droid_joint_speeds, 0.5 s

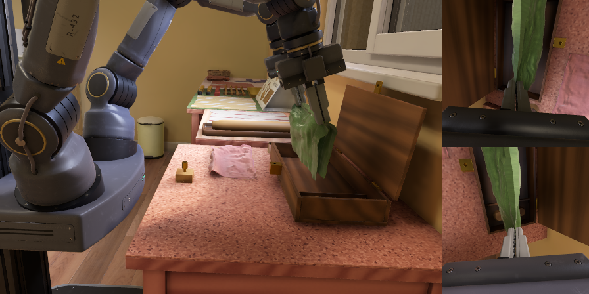R joints -1 27 22 85 -41 61 -56, 564 -150 195, 35 0 -94, 93 -1 35, 2. L joints -21 33 9 79 -36 61 -51, 568 60 195, 36 -1 -93, -93 1 -36, 2. Torso joints 390. Base. Camera 374 -779 314, 1 96 -28, 100 1 4

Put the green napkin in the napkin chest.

[-0.26, 0.50, -0.08, -0.61, -0.21, -0.02, 0.09, 1.00, 0.27, 0.23, -0.03, -0.42, -0.01, -0.15, -0.35, 0.96, 0.000, 0.000, 0.000, 0.000]
